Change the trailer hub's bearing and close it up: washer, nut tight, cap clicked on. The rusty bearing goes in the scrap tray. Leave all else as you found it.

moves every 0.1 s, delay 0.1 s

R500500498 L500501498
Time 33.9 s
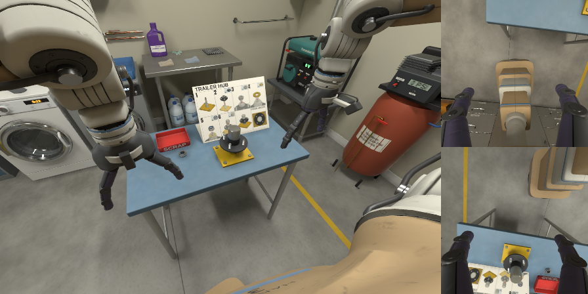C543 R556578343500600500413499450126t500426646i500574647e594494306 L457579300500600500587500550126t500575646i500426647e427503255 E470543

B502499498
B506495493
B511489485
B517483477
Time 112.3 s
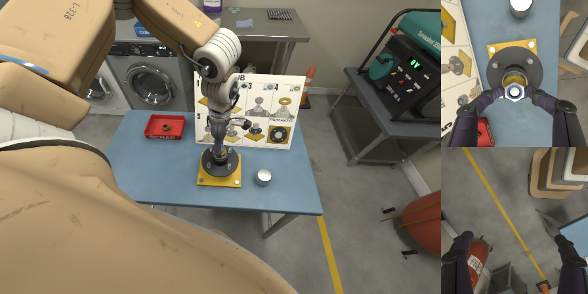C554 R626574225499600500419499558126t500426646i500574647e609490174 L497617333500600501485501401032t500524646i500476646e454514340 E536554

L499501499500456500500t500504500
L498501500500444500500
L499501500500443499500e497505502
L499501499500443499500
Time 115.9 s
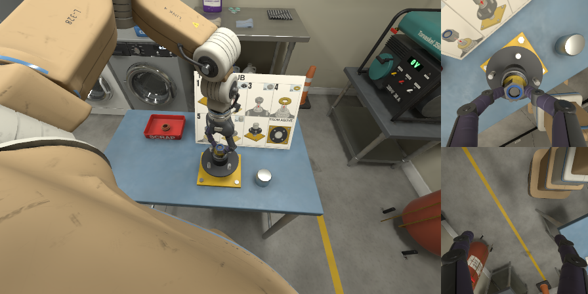C554 R626574225499600500419499558126t500426646i500574647e609490174 L497617333500600500578500438028t500523645i500478646e452518342 E536554

L516479495t500523501i500477501
L534479489t500517501i500482501e531484488
L550489485i500491500
L558502482
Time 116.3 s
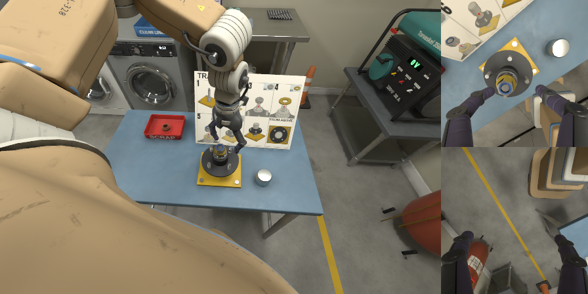C554 R627574225500600500419500558126t500426646i500574647e609490174 L504609331500600500578500437069t500544646i500458647e457513339 E536554

L558518482
L553531483
L542541487
L531546491501500499500
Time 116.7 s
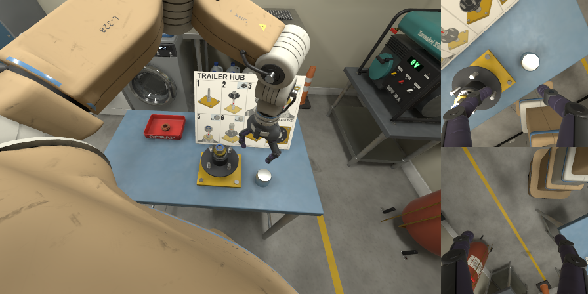C554 R626574225500600500419500558126t500426646i500574647e609490174 L528615324499600499578500437073t500545646i500455647e481519331 E536554

L518543495
L508538497
L502529499
L500520500
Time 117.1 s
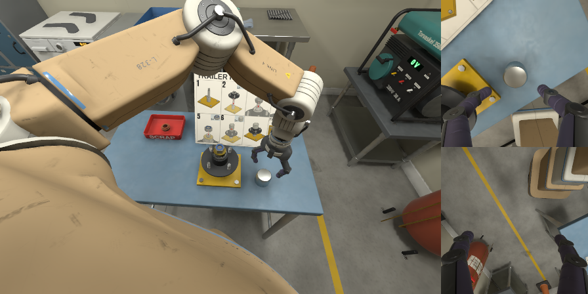C554 R626574225500600500419499558126t500426646i500574647e609490174 L537632321499600499578500437073t500545646i500455647e492532324 E536554

L500512500
L499508500
hold
hold
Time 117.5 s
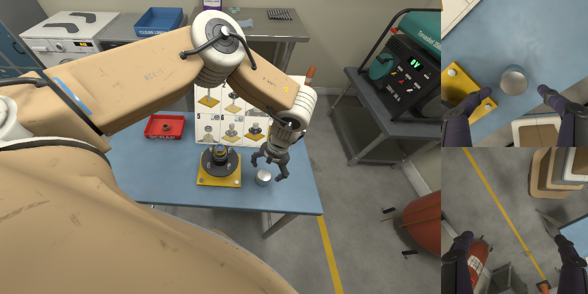C554 R626574225499600500419499558126t500426646i500574647e609490174 L538638321500600500578500437073t500545646i500455647e493537324 E536554

hold
hold
L499513500
L499525500
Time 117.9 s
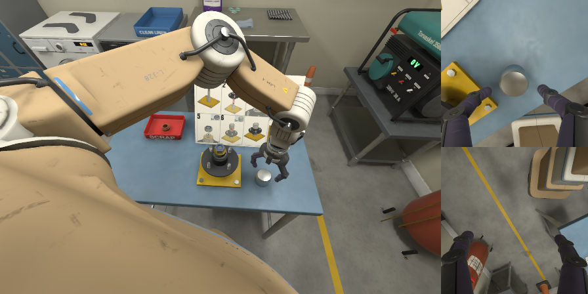C554 R626574225499600500419499558126t500426646i500574647e609490174 L538638321500600500578500437073t500545646i500455647e493537324 E536554

L499526500e502524496
L499520500
L499511500
hold
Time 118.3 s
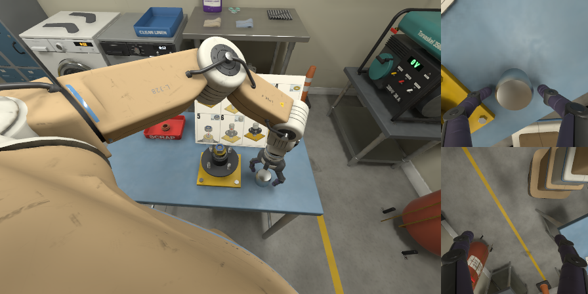C554 R626574225499600500419499558126t500426646i500574647e609490174 L538648321500600500578500437073t500545646i500455647e494545322 E536554

hold
hold
L499501500t500488500i500512500
L499502500
Lt500488500i500512500
